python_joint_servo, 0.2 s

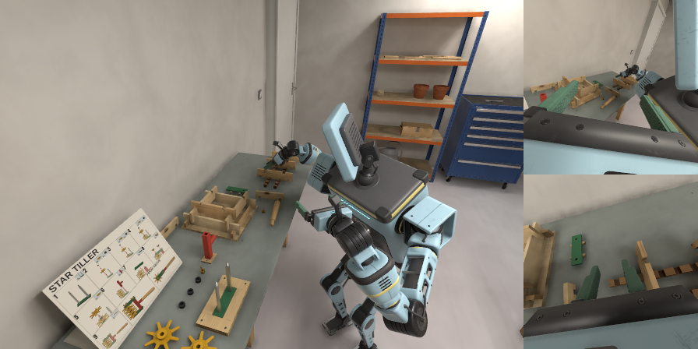R joints -34 31 94 133 -118 73 28, 186 -682 142, 50 -57 -65, -75 -67 0, 40. L joints 100 28 -23 102 -56 72 -26, 453 69 407, -18 -98 -7, -98 19 -3, 110. Torso joints 342. Base. Camera 977 642 927, -43 -76 -48, -87 50 -1
right.servo_j([-0.591, 0.541, 1.642, 2.313, -2.064, 1.268, 0.486])
right.gripper.move(0.040)
left.servo_j([1.747, 0.484, -0.406, 1.780, -0.976, 1.254, -0.461])
left.gripper.move(0.110)
torso.move(0.342)
base.move(0.000, 0.000, 0.000)

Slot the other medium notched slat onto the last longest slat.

right.servo_j([-0.588, 0.437, 1.662, 2.218, -1.968, 1.198, 0.282])
